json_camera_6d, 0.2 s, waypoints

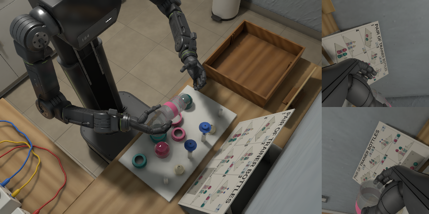R 8 26 956, 82 -56 8, 57 81 -15, 51, tips 13 9 105, 18 73 105, 3 72 105, -10 66 102, -23 68 92. L 109 -105 1017, -41 51 -75, -78 -62 0, 68, tips 13 1 105, 17 -79 105, 4 -80 105, -10 -80 102, -22 -78 90. Base. Camera 1074, -6 -52 -85
{"right": {"position": [0.008, 0.026, 0.956], "rotation": [-0.020, -0.171, -0.985, 0.569, 0.809, -0.152], "gripper": 0.051, "thumb": [0.013, 0.009, 0.105], "index": [0.018, 0.073, 0.105], "middle": [0.003, 0.072, 0.105], "ring": [-0.010, 0.066, 0.102], "little": [-0.023, 0.068, 0.092]}, "left": {"position": [0.109, -0.105, 1.017], "rotation": [0.470, -0.588, -0.658, -0.782, -0.623, -0.001], "gripper": 0.068, "thumb": [0.013, 0.001, 0.105], "index": [0.017, -0.079, 0.105], "middle": [0.004, -0.080, 0.105], "ring": [-0.010, -0.080, 0.102], "little": [-0.022, -0.078, 0.090]}, "base": [0.000, 0.000, 0.000]}

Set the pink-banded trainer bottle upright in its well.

{"right": {"position": [0.009, 0.005, 0.961], "rotation": [-0.123, -0.031, -0.992, 0.611, 0.785, -0.100], "gripper": 0.036, "thumb": [0.015, 0.036, 0.099], "index": [0.017, 0.057, 0.104], "middle": [0.004, 0.061, 0.103], "ring": [-0.010, 0.066, 0.102], "little": [-0.023, 0.068, 0.092]}, "left": {"position": [0.109, -0.106, 1.017], "rotation": [0.470, -0.588, -0.658, -0.782, -0.623, -0.001], "gripper": 0.068, "thumb": [0.013, 0.001, 0.105], "index": [0.018, -0.079, 0.105], "middle": [0.004, -0.079, 0.105], "ring": [-0.010, -0.080, 0.102], "little": [-0.023, -0.081, 0.089]}, "base": [0.000, 0.000, 0.000]}
